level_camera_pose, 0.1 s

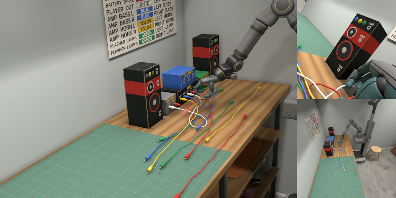R 196 581 1507, -34 90 -26, -93 -37 -5, 10, tips 15 23 90, 14 56 92, 6 36 62. Base. Camera 664, -3 35 93, 100 7 0
R549645627466590474407463495010t500500500i500500500m500500500 B500500500

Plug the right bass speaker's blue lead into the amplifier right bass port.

R548647616470589465405473512010t500501500m500500499
